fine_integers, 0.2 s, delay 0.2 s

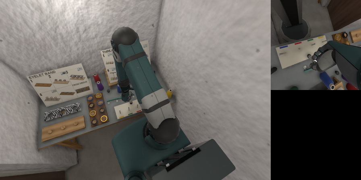R 434 -26 151, 24 -55 -80, -34 72 -60, 13, tips 14 30 124, 21 61 126, 3 54 124. Base. Camera 1 143 1021, 46 -23 -86, -44 -90 0
43412,-2579,15088,-6228,28028,-9337,1276,1423,2980,12362,2140,6069,12581,347,5444,12443,0,0,0

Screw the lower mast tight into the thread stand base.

43698,-2600,14995,7271,30457,-10217,0,1628,4355,12002,2023,4738,12084,403,4991,12212,-1,0,-1
